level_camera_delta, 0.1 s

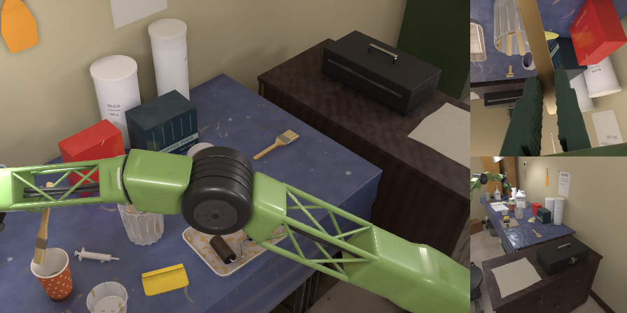R -430 905 859, 25 71 66, -93 0 36, 14. Base. Camera 1974, 0 67 74, 100 0 0

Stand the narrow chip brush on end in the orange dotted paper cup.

R487513507516494494486 B500500500
